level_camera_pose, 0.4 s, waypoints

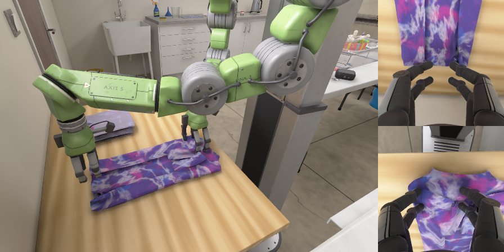R 28 500 613, -1 100 0, 45 0 -89, 74, tips 18 -45 147, 18 45 147, -18 45 147, -18 -45 146. L -274 435 410, 0 100 0, 44 0 -90, 32, tips 18 24 146, 18 -24 147, -18 -24 146, -18 24 146. Base. Camera 518, 1 57 82, 100 -1 0
R507625403499600500545500411074t500500500i500500500m500500500r500500500 L431609352500600500544500410032t500500500i500500500m500500500r500500500 B500500500

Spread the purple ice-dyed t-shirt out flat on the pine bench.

R507625403500600500545500411074t500501500m500501500 L434608351500600500545500411032
